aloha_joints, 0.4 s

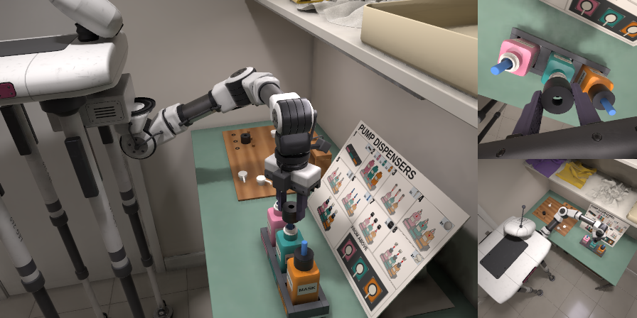R joints 5 113 85 83 67 97 -127, 591 -421 197, 0 0 -100, 59 -81 0, 40. Torso joints 585. Base. Camera 406 -1012 703, 11 85 -52, 98 -17 -6
[0.091, 1.975, 1.479, 1.453, 1.175, 1.701, -2.214, 0.36, 0.585, 0.000, 0.000, 0.000]

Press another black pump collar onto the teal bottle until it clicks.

[0.085, 1.955, 1.496, 1.480, 1.191, 1.673, -2.225, 0.27, 0.585, 0.000, 0.000, 0.000]
